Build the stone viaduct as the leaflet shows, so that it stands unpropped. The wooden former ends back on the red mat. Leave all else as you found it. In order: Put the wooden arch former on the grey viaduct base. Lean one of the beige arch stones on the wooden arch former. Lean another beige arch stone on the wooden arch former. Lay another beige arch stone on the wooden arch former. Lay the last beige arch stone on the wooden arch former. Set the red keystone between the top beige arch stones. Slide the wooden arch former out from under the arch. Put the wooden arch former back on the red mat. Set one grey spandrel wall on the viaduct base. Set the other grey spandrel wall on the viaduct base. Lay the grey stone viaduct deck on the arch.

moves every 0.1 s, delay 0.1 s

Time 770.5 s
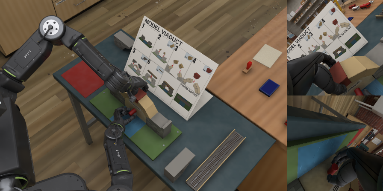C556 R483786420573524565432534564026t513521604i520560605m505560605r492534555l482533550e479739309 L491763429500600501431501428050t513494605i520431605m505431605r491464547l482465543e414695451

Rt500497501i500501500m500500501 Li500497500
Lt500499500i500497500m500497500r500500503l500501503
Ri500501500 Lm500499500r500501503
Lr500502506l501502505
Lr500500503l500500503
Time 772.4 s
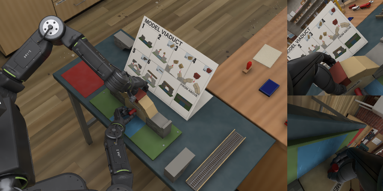C556 R483786420573523565432534564015t513526605i520552606m505553606r492534555l482533550e479739309 L491763429500600501431501428054t512494605i520428605m506427605r492466556l482467550e414695451

Rt500507498i499498499m500494498l500500499
Rt500509498i499497499r500500498l501500498
Ri499497499
Rr500500497l501500498
Rl500500498
Rr500500498l500500498
Rr500500498l500500498
Rt501509498i500496499m500494498r500500498l500501498
Rr500501498
R499499499t501511496i499495498
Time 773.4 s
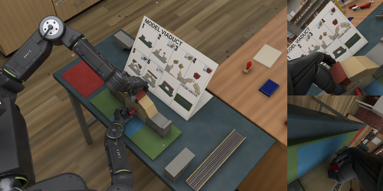C556 R483786420573523565432534564013t513527605i520552606m505552606r492534550l482534545e479739309 L491763429500600501431501428054t512494605i520428605m506427605r492466556l482467550e414695451

R497499497t501515494i498493497m500492496r500501498l500501499
R495499494t501516494m500491496
R493499493l500501499
R492499492t501516495i499493498r500501499l500501499
hold
Rt501517494
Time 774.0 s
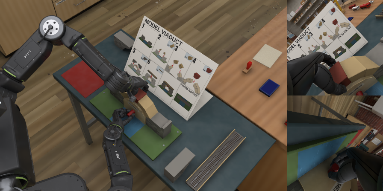C556 R481786418573523565432534564012t513527604i520551605m505552606r492535548l482535543e479740307 L491763429500600501431501428054t512494605i520428605m506427605r492466556l482467550e414695451

hold
hold
R494499494
R489499489
R484499484
R482499482
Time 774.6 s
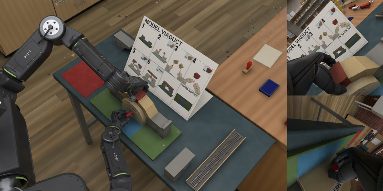C556 R480786416573523565432534564012t513527604i520551605m505552606r492536548l482535543e479740306 L491763429500600501431501428054t512494605i520428605m506427605r492466556l482467550e414695451

R480499481e500500488
R480499480i498492497r499501499e500500487
R480499480
R481499481
R482499483
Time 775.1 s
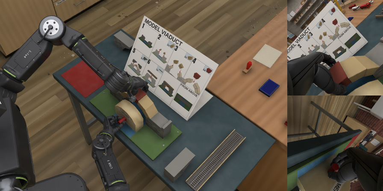C556 R471786407573523565432534564012t513527604i520552605m505552606r491536547l482535543e479741299 L491763429500600501431501428054t512494605i520428605m506427605r492466556l482467550e414695451

R485499485
R490499490
hold
hold
hold
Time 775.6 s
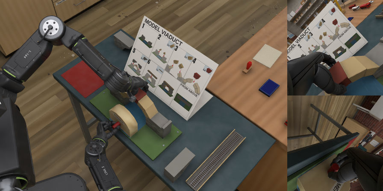C556 R467786403573523565432534564012t513527604i520552605m505552606r491536547l482535543e479742296 L491763429500600501431501428054t512494605i520428605m506427605r492466556l482467550e414695451

Rt500513496i499494498m500493497 Lt500503500i500496500m500497500
Rt500504499i500498499m500498499 Lt500507500i500493500m500493500
Rt500499500i500501500m500501500 Lt500506500
Rt500499500i500501500m500501500
Rt500498500i500501500m500502500
Rt500498500i500502500m500502500
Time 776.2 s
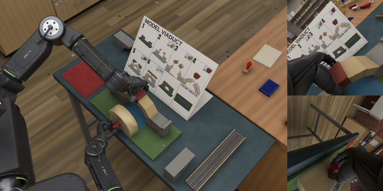C556 R467786403573523565432534564017t513525605i520554605m505555606r491536547l482535543e479742296 L491763429500600501431501428068t512501605i520421605m506421605r492466556l482467550e414695451

Rt500494500i499505500m500506500r500499501l500499501
Rt500490500i500511500m500510500r500500503
Rt500486500i500515500m500514500r500499504l500499502
Rt500483500i500517500m500516500r501497504l501499505
Rt500482500i500517500m500516499r501498504l501499504
Rm500512499r500499504l500500502
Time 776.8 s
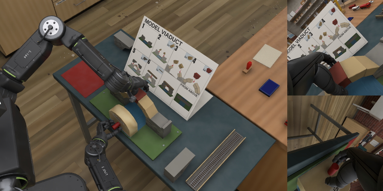C556 R467786403573523565432534564054t513507605i520574606m505573606r492534552l482534547e479742296 L491763429500600501431501428068t512501605i520421605m506421605r492466556l482467550e414695451

Rl500500501
Rm500502500l500500501
hold
Re503487506
R499500500l500500501e505478511
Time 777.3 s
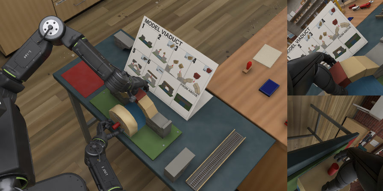C556 R467786403573524565432534564072t513497605i520582606m505582605r491533555l482533549e479741296 L491763429500600501431501428068t512501605i520421605m506421605r492466556l482467550e414695451

Re506470515
R493500494e504475511 L499492499
R485499484l501499500e502485499 L499481499
R480494478497497499500e501485491 L494469495498500498500
R483485476494493497500e501472488 L486462488496500496500e483479502
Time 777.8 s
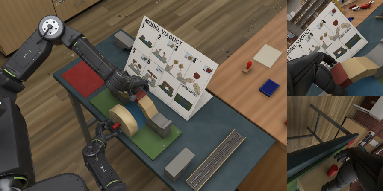C556 R464786400572523565431534564072t513497605i520582606m505582605r491533555l482533550e481732299 L491760429500600501431501428068t512501605i520421605m506421605r492466556l482467550e413693451

R493476475489487493500 L476468478493501493500e477474502
R505470471485481490500 L466484468490502491500e476479505
R517468466482476487500 L461505464489502490500e481492509
R525468462480474486500 L462523465489502491500e490505511
R528472464481476488500 L471530473491501493500e498513511
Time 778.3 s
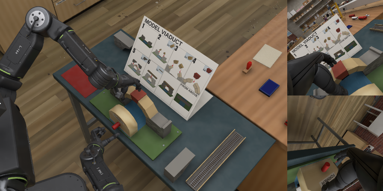C556 R464776388559527576425553539072t513497605i520582606m505581605r491533555l482533550e477704289 L480752417512599490430502429068t512501605i520421605m506421605r492466556l482467550e404686454

R526478471484481490500 L482527483493501496500e503517509
R522483478488485493500 L490520492e504516508
R519486481489487493500e483473494 L495517496497501499500e504514506
R520487480488486492500e488486487 L496514497
R528487473484482489500e491497479 L497509498499500499500
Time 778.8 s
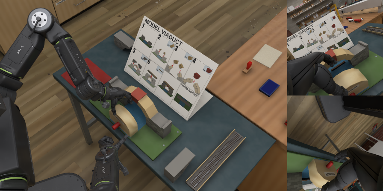C556 R473768378541536584427568507072t513497605i520582606m505581605r491533555l482533550e467685285 L475762411517597482429500430068t512501605i520421605m506421605r492466556l482467550e405692457

R537486468480478486500e496507474
R543485468479475485500e501516477
R545485470478473485500e506520485
R546487473478473485500e510522494
R545488476478473485500e512520503
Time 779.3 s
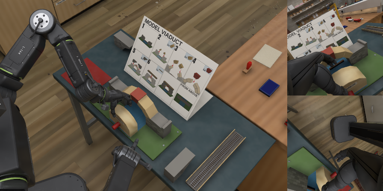C556 R487763367523551583444577469072t513497605i520582606m505581605r491533555l482533550e467689276 L474764411518597482429500430068t512501605i520421605m506421605r492466556l482467550e405693457

R544490479478473484500e512514513
R543492483478473484500
R542494487478473485500
R541496491478473485500
R540498494478472485500
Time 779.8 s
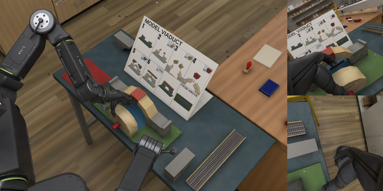C556 R507760357505574567486567427072t513497605i520582606m505581605r491533555l482533550e472694284 L474764411518597482429500430068t512501605i520421605m506421605r492466556l482467550e405693457

R538501497478472485500
R536504501479472485500
R534507504479472485500
R531511506479472484500
R527515508479472484500e503504538
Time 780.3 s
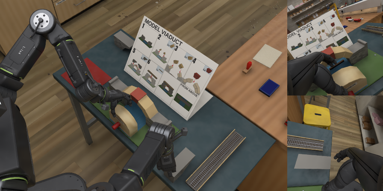C556 R523762356500591542531540414072t513497605i520582606m505581605r491533555l482533550e474694299 L474764411518597482429500430068t512501605i520421605m506421605r492466556l482467550e405693457

R521521509479472485500e503508534
R514525509480474486500e504512529
R506530508482477488500
R500528505486482490500
R497520503492488494500
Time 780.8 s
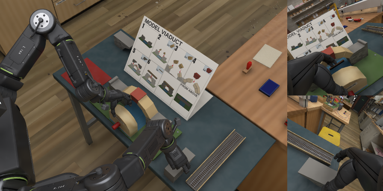C556 R531773359509598516567507426072t513497605i520582606m505581605r491533555l482533550e475697310 L474764411518597482429500430068t512501605i520421605m506421605r492466556l482467550e405693457

hold
R498503500499498499500
R498501499
hold
hold
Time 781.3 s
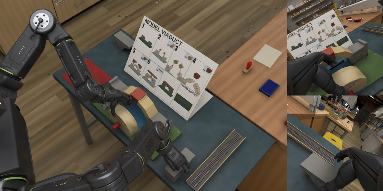C556 R531776359511599512572500431072t513497605i520582606m505581605r491533555l482533550e475698311 L474764411518597482429500430068t512501605i520421605m506421605r492466556l482467550e405693457

hold
hold
L500500500
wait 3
L498509499i500502500m500501500
L498517499t500496500i500505500m500505500
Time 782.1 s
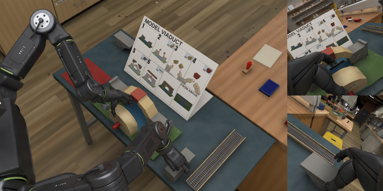C556 R531776359511599512572500431072t513497605i520582606m505581605r491533555l482533550e475698311 L475764411518597482429500430068t512501605i520421605m506421605r492466556l482467550e406693457

L498523499
L499521499t500496500
L499515499t500499500i500502500
Lt500493500i499505500m500504499r500500499l500500499
Lt500500499i500501500m500501500r500499500l501500500
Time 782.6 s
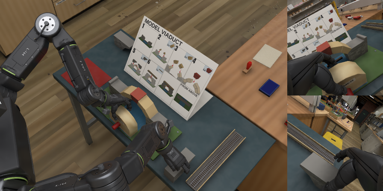C556 R531776359511599512572500431072t513497605i520582606m505581605r491533555l482533550e475698311 L474772411518597482429500430058t513497605i520426605m505426605r492466555l482467550e408698457

Lt500500499i500498500m500499500
Lt500502500l500500501
Li500499500
Lt500494500i500505500m500505500
Lt500495500r500501500
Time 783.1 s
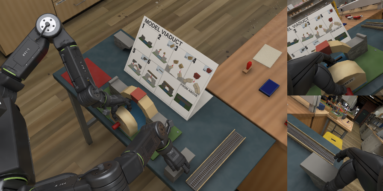C556 R531776359511599512572500431072t513497605i520582606m505581605r491533555l482533550e475698311 L474773411518597482429500430057t512495604i520426605m506426605r492466556l482467550e408698457

Lt500495500i500505500m500505500
Lt500495500i500505500m500505500
Li500505500m500505500
Lt500501500i500505500m500505500
Lt500495500i500502500m500502500
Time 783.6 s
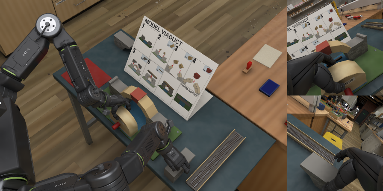C556 R531776359511599512572500431072t513497605i520582606m505581605r491533555l482533550e475698311 L474773411518597482429500430044t513490604i520434605m506434605r492467556l482467550e408698457

Lt501484498i499506499m500505498r500500498l501500498
Lt502475495i499509498m499509497
Lt502476495i499511498m499511497r500500497l501500498
L499495500t502475494i499513498m500513497l501500498
L499489500499500499500m500513497r500500498l501500498e496493500
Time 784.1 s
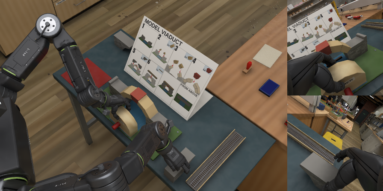C556 R531776359511599512572500431072t513497605i520582606m505581605r491533555l482533550e475698311 L474772411518597482429500430041t513487604i520434605m505434605r492467553l483467548e408698457

L499482500r500500498l500500498
L499477500i499513498r500500498l500500498
L498478499
Lr500500498l500499498
hold
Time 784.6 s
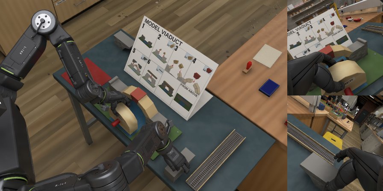C556 R531776359511599512572500431072t513497605i520582606m505581605r491533555l482533550e475698311 L474766411519596481429500430040t513487604i520434605m505434605r492467550l482467545e406694457

hold
L500498500r500499499l500499499
hold
L498497501
L493492507500501500500
L486487515500502500500r500499499l500499499
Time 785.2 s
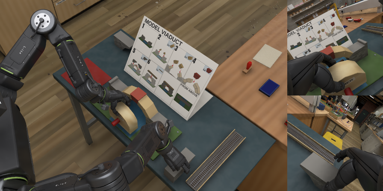C556 R531776359511599512572500431072t513497605i520582606m505581605r491533555l482533550e475698311 L474765411519596481429500430040t513487604i520434605m505434605r492466548l482466543e404694458

L477487528498504499500e457503525
L469490539497506499500e440518536
L463494547495509498500e425536540
L461497550495511498500r499499499e416553538
L461500552494513497500
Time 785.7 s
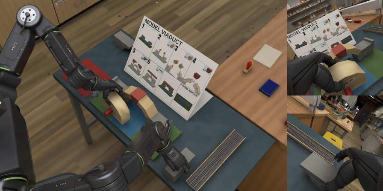C556 R531776359511599512572500431072t513497605i520582606m505581605r491533555l482533550e475698311 L463761425518595475423498436040t512487604i520434605m505434605r492465547l482465542e378703472

L461502553494513497500
L461503553493514497500
L461503552493513497500
L462504552494512497500
L463504553496510497500
